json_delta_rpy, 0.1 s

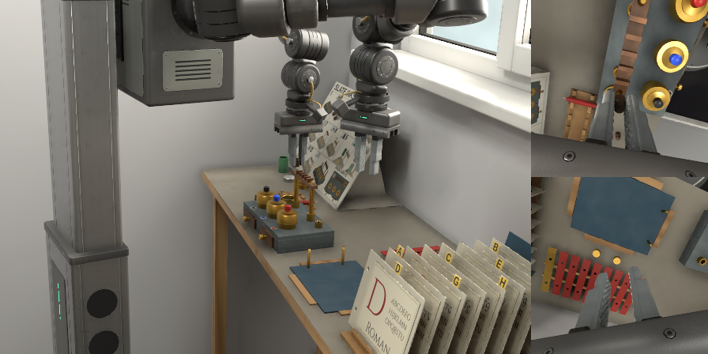R 400 -239 252, 0 0 -100, -37 93 0, 22. L 447 113 165, 0 0 -100, -99 14 0, 12. Base. Camera -502 -1456 701, 46 84 -30, 88 -47 3

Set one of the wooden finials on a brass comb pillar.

{"left": {"position": {"x": -0.2, "y": -0.4, "z": -2.5}, "grip": 0.07}}
